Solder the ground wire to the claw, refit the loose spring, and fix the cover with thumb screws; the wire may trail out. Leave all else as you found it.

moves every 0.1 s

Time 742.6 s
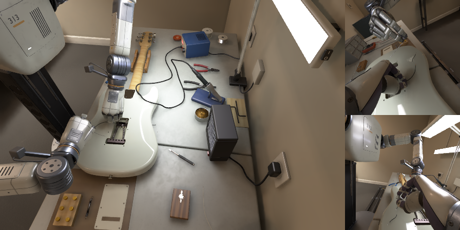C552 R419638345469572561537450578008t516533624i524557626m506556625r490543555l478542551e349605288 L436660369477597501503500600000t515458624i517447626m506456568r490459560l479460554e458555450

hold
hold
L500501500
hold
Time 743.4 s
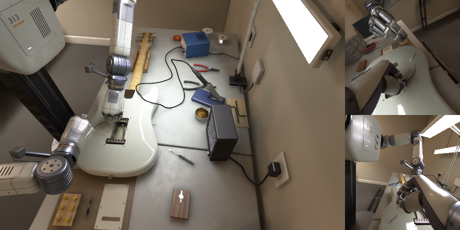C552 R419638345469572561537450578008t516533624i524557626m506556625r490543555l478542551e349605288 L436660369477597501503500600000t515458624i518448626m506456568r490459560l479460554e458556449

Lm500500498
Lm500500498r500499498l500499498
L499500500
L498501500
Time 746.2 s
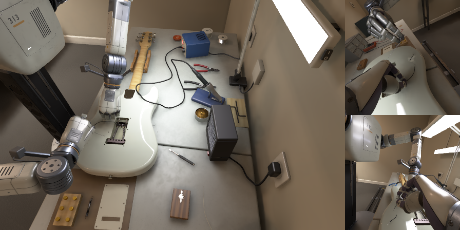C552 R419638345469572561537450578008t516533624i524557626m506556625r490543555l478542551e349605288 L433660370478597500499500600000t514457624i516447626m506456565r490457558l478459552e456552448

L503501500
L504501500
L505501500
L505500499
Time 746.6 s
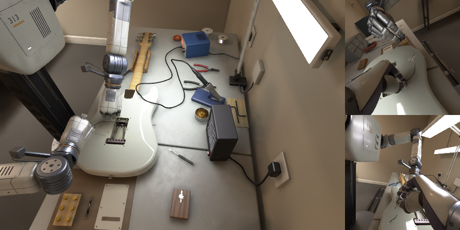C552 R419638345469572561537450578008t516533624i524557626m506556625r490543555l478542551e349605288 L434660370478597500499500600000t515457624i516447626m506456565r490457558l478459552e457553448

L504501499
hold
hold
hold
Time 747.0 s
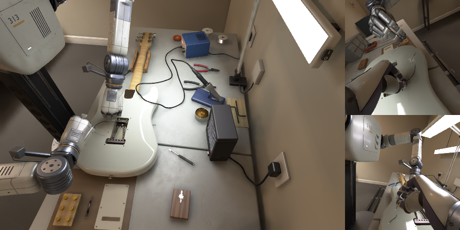C552 R419638345469572561537450578008t516533624i524557626m506556625r490543555l478542551e349605288 L435660370478597500499500600000t515457624i516447626m506456565r490457558l478459552e457553448

L500499500t502481492i504520491m500500501r500501501l501500501
L500497500t505466481i508535480
Rt502512497m499494497 L500494501t508454468i511546466m500499500r500500499
L500490502i511545465m500499498l500500499
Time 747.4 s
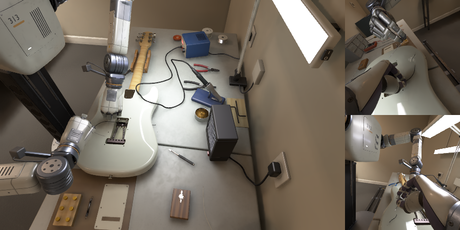C552 R419638345469572562537450578008t516533624i524557626m506556625r490543555l478542551e349605288 L435659370478597500499500600000t511454623i517448626m506456566r490458558l479459553e457552449

L501484504i511545465r500499498
L501479505t513468476i508530474l500500499
L501478505t511476483i504516487m500501499r500499498l500499498
L500480505t509485491i500500502m500500499r500499498
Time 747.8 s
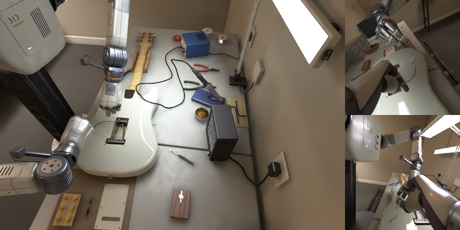C552 R419638345469572561537450578008t516533625i524557626m506556625r490543555l478542551e349605288 L435652372478597499499500600000t509439615i523477609m506452563r490457556l478458551e456547452

L500486503t507492496i500494506m500499498r500499498l500499498
Lt505500500i499491507m500499498r500499498l500499498
Lt503508503i499484509m500499498r499499498
Lt502514506i499479511r499499498l500499498
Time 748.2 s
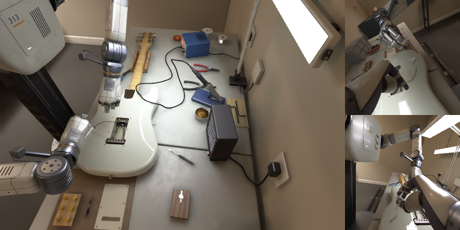C552 R419638345469572561537450578008t516533625i524557626m506556625r490543555l478542551e349605288 L435649372478597500499500600000t511441615i521471616m505450564r490456554l478457549e455544454

Lt501515506i499479510m501502499r500500501l500501501
Lt501513505i501482508r500500501
Lt501518504i501479506m500505511r500503503l501502502
Lt499533506i504456505m498496539r500508523l503507513
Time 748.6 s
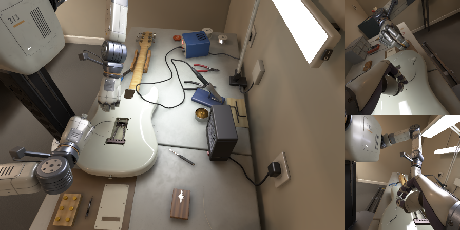C552 R419638345469572561537450578008t516533625i524557626m506556625r490543555l478542551e349605288 L435649372478597500499500600000t509456621i520449626m506454565r490457555l478458550e455544454

Rt500511496i499494497m500495497 Lt500550503i503448500m498469557r498486557l503502539
Lt503545499m497442547r496446563l498471555
Lt505529497i500483497r497431539l488435539
Li500490497m501475503r500451509l492439512
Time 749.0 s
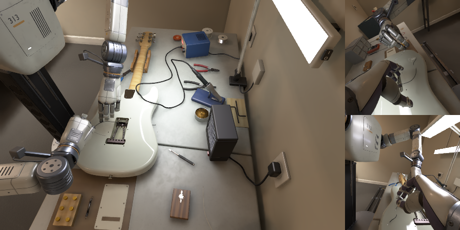C552 R419638345469572561537450578008t516533624i525557625m506557625r490543555l478542551e349605288 L435649372478597500499500600091t512508624i523399626m503406626r487414624l474432609e455544454

Lt502505499i499494498m501488499r501480498l498470496
Lr500493498l501490495
Lr500497499
Li499500500l499493496
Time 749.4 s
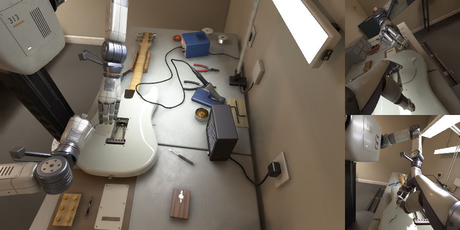C552 R419638345469572561537450578008t516533624i525557625m506557625r490543555l478542551e349605288 L435649372478597500499500600096t514513622i522393624m504394625r487393621l473400605e455544454

L503495503499500500500t501483502i499512502m500512500r500512500l500511504
L509485507496499501500t501482502l500511505
L517473514493497501500t501485501i499513500m500512500r500512500l500512503
L524463520491496501500t500490500i500510500m500512500r500512500l500511500
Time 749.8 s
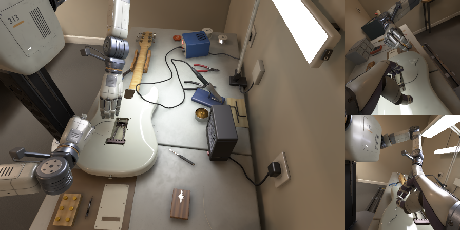C552 R419638345469572562537450578008t516533624i525557625m506557625r490543555l478542551e349605288 L438644374477597495498505600074t515496625i521407626m504406625r487406621l473412610e457544461

L528458524489495500500t500488500i500510500m500512500r500512500l500510500
L533458526488494501500t500488500i500511500m500512500r500512500l500503500
L537462529487494501500t500497500i500510500m500507500r500506500l500501500
L541469531487494501500t500498500i500504500m500505500r500505500
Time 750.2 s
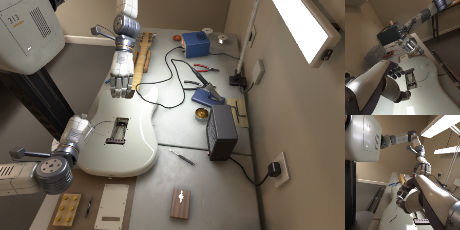C552 R419638345469572562538450578008t516533624i525557625m506557625r490543555l478542551e349605288 L450629383477595479491519598049t515484625i521421626m504421625r488420622l473421610e458544485

L545474532486494501500t500498500i500504500m500504500r500504500e497538570
L547478532486494501500t500497500e494543564
L548480533486493501500t501493499i500506499m500502499e491547557
L547481532486493501500t500499500i500502500m500501500
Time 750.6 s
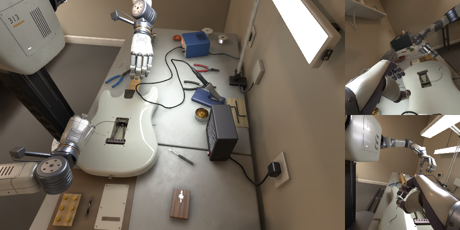C552 R419638345469572562538450578008t516533624i525557625m506557625r490543555l478542551e349605288 L467619394479589461483536592041t515481625i521425625m504425625r488424622l473422609e456559510

L547482533486493501500i500499500
L547482533486494501500i500498500
L547484534486494501500
L547488535485493501500
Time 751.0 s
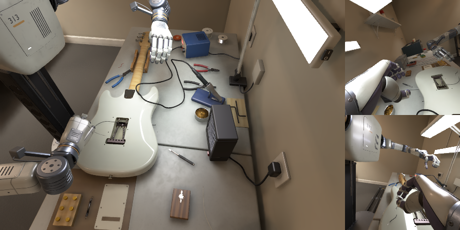C552 R419638345469572562538450578008t516533624i525557625m506557625r490543555l478542551e349605288 L485612405481580444475552582042t515482625i521425625m504425625r488424622l473422609e451573523

L547493538484492501500
L545498540484492501500
L544502541483493501500
L543506541483493501500
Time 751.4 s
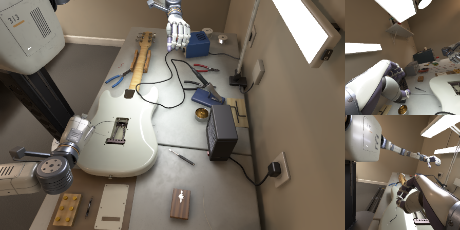C552 R419638345469572561537450578008t516533624i525557625m506557625r490543555l478542551e349605288 L502610419487567427467566567042t515482625i521425625m504425625r488424622l473422609e447585529

L543510540483492501500
L543514539484492501500
L539520533485493501500
L532527522486494501500
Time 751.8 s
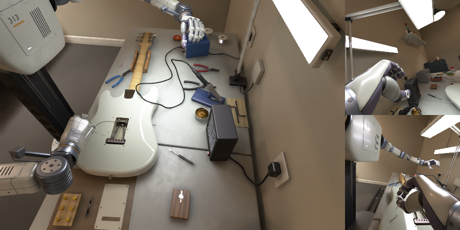C552 R419638345469573561537450578008t516533624i525557625m506557625r490543555l478542551e349605288 L519614433493550413460578548042t515482625i521425625m504425625r488424622l473422609e446596527

L524532511489495501500
L518536502491495501500
L513537497493496501500
L510538493493497501500
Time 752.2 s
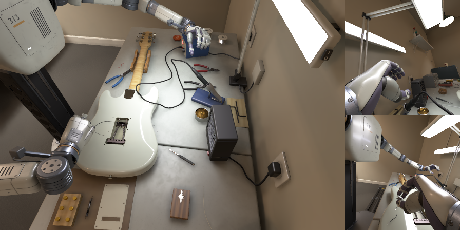C552 R419638345469572561537450578008t516533624i525557625m506557625r490543555l478542551e349605288 L526626435498538408457583535042t515482625i521425625m504425625r488424622l473422609e449607519

L509536493494498500500
L508533493495498500500
L506526494497498500500
hold
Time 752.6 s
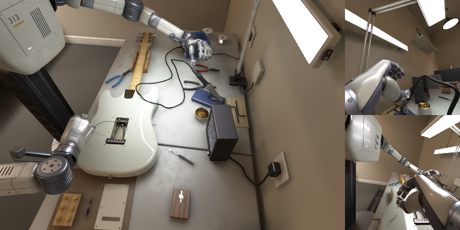C552 R419638345469572561537450578008t516533624i525557625m506557625r490543555l478542551e349605288 L530638433501531405455585528042t515482625i521425625m504425625r488424622l473422609e450616509

hold
hold
L501504501500500501500
L502506500
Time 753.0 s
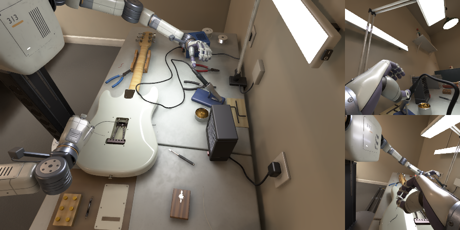C552 R419638345469572562537450578008t516533624i525557625m506557625r490543555l478542551e349605288 L529638432501531405456586527042t515482625i521425625m504425625r488424622l473422609e450616508

L503512492
L503519482500501502500
Rt501512497i498495499m500495499 L503502501500500500500
L504502502
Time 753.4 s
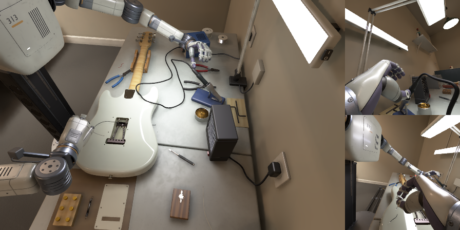C552 R419638345469572562537450578009t516533624i524557625m506557625r490543555l478542551e349605288 L529639431501531405456586527042t515482625i521425625m504425625r488424622l473422609e451617507

hold
hold
Ri499493498m499494497
hold
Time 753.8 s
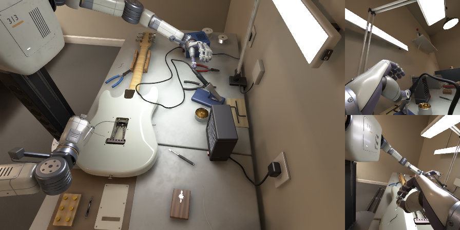C552 R419638345469572562537450578008t516534624i524557626m506557626r490543555l478542551e349605288 L530639431501531405456586527042t515482625i521425625m504425625r488424622l473422609e451616506

L501501496
L501501488
L500504481500500501500
L500507479500500501500
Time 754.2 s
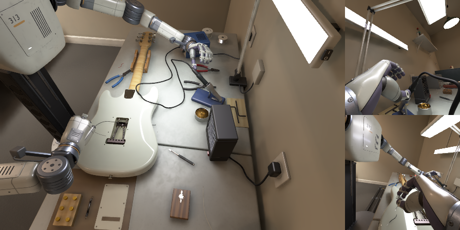C552 R420638345469572561538450578008t516533624i524557626m506557626r490543555l478542551e349605288 L530640428501531405455585527042t515482625i521425625m504425625r488424622l473422609e451617505

L500514481500500502500
L502519484
L503519483500501502500
L502514479
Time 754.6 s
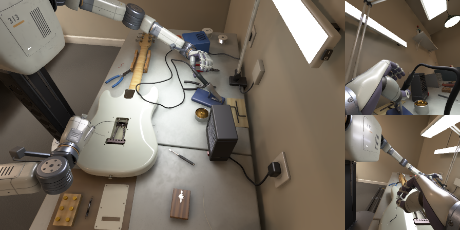C552 R419638345469572561537450578008t516533624i524557626m506557626r490543555l478542551e349605288 L531645422500531405454584527042t515482625i521425625m504425625r488424622l473422609e452620497

L501509476
L500506477
L500504485
L500503493
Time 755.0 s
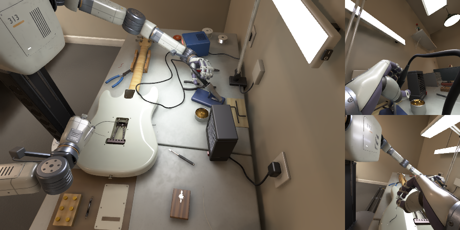C552 R419638345469572561537450578008t516533624i524557626m506557626r490543555l478542551e349605288 L530648413499531405453584527042t515482625i521425625m504425625r488424622l473422609e453622489

hold
hold
hold
L500499498501500499500
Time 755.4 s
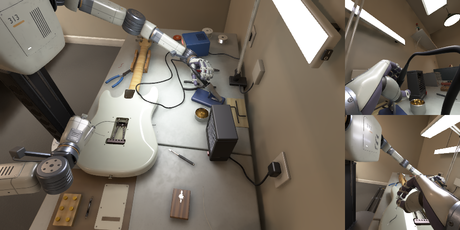C552 R419638345469572561537450578008t516533624i524557626m506557626r490543555l478542551e349605288 L531649413500531405453584527042t515482625i521425625m504425625r488424622l473422609e453622489

L499498497
hold
hold
hold
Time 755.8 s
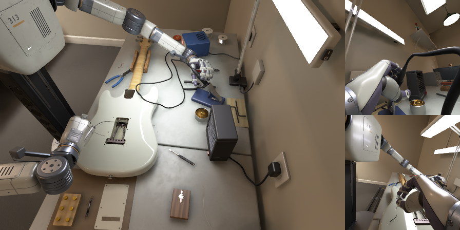C552 R419638345469572561537450578008t516533624i524557626m506557626r490543555l478542551e349605288 L530648412500532405454584528042t515482625i521425625m504425625r488424622l473422609e453622490

Lt500494500i500505500m500505500r500505500l500504500
hold
Lt500494500i500505500m500505500r500505500l500504500
Lt500495500i500505500m500505500r500505500l500504500
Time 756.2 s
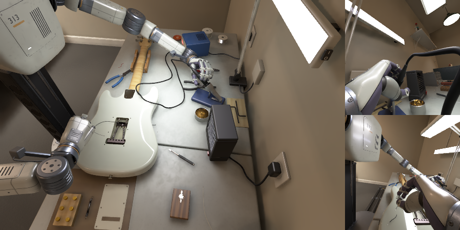C552 R419638345469572561537450578008t516533624i524557626m506557626r490543555l478542551e349605288 L530648412500532405454584528031t515476625i521430625m504430625r488429622l473426609e453622490

Lt500495500i500505500m500505500r500505500l500504500
Lt500495500i500505500m500505500r500505500l500504500
Lt500495500i500505500m500505500r500505500l500505500
Lt500495500i500505500m500505500r500505500l500505500
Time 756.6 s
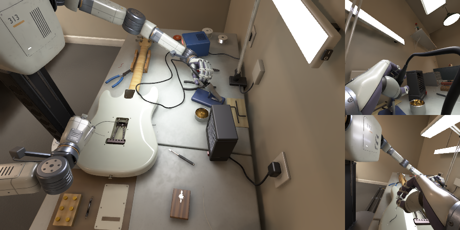C552 R419638345469572561537450578008t516533624i524557626m506557626r490543555l478542551e349605288 L530648412500532405454584528019t515470625i521436625m504436626r488435622l473431609e453622490

Lt500495500i500505500m500505500r500505500l500505500
Lt500495500i500505500m500505500r500505500l500505500
Lt500495500i500505500m500505500r500501500l500505500
Lt500495500i500505500m500506500l500505500
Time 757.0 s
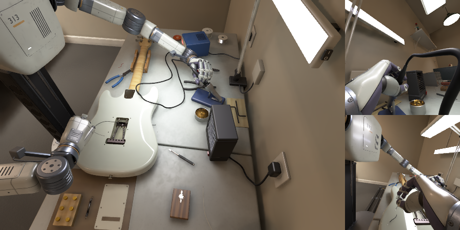C552 R419638345469572561537450578008t516533624i524557626m506557626r490543555l478542551e349605288 L530648412500532405454584528006t515464625i521442626m504443626r487439622l472438609e453622490

Lt500494500i500505500m500506500l500506500
Lt500499500i500506500m500505500l500506500
Lt500491497i500504499m500502499r500502499l500508500
Lt502478490i499510495m500504497r500504499
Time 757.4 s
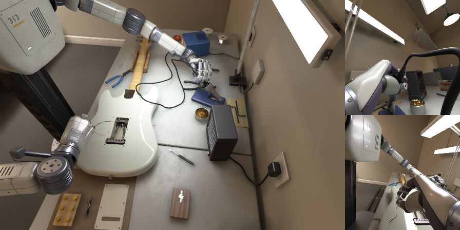C552 R419638345469572561537450578008t516533624i524557626m506557626r490543555l478542551e349605288 L530648412500532405454584528000t515461625i521447626m504449626r487439622l472446610e453622490

Lt504466482i499516491m500507495r500505498
Lt505467482i499517491m500508495r501506498
Lt505467480i496518490r501508497l502502499
L500500500500500500500t507467479i495518490m501509495r501509497l503503499
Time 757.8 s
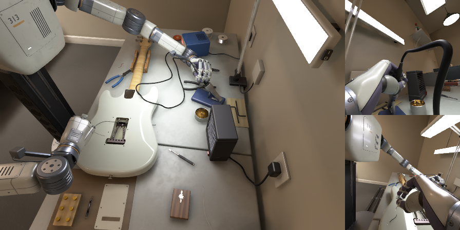C552 R419638345469572561537450578008t516533624i524557626m506557626r490543555l478542551e349605288 L530648412500532405455585528000t513453621i521449624m503450624r487439622l470448610e453622490

Lt509465476i498523487m502509494l505503499
Lm502510494r501509496l506504499
hold
Lt507466477i497524486l506505498
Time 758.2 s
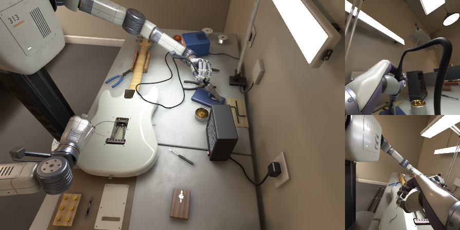C552 R419638345469572561537450578008t516533624i524557626m506557626r490543555l478542551e349605288 L531648412501532405455585528000t516452621i522448624m508450624r487440621l471449610e453622489

L498499500501500501500
L495497501502498500500
L491494503502497499500
L488490504502497499500
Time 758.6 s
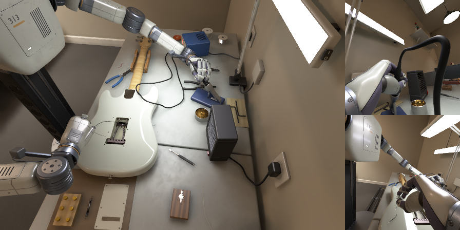C552 R420638345469572562538450578008t516533624i524557626m506557626r490543555l478542551e349605288 L529647413504533406456585528000t516452621i522448624m508450624r487440621l471450609e452622495

L485487506501498499500t506466478i497525486l506503498
L483483509t506467478
Rt500511496 L479480512
L474474516500500501500i497525485l506501499
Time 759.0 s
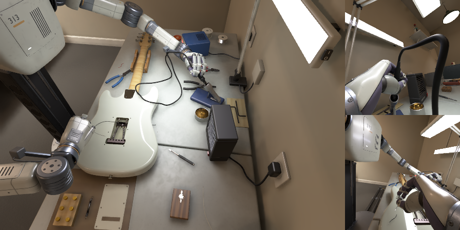C552 R419638345469572562538450578008t516533624i524557626m506557626r490543555l478542551e349605288 L524641416506534406457586528000t516452621i522448625m508450624r487441621l472451609e448620508

L471470517i497526485
L470466515501501502500t505471482i497524486m497509495r501507498l505500499
L471460508502504504500t504475486i497521488m497508496r501506498l504499499
L474455498504507508500t506471483i497523487m498509495r501507497
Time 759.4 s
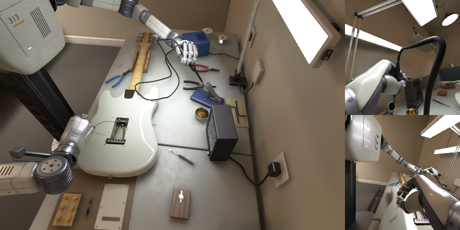C552 R419638345469572562538450578008t515533624i524557626m506557626r490543555l478542551e349605288 L513629421504535407455584530000t514452621i522449624m504451624r487441621l472450608e442614524

L477450489505510511500t508468479i497524486m501509494r501508497
L480447482507512513500l505500499
L480452476508514515500t508468480m501509495
L478459468509515517500i497525485l503499500
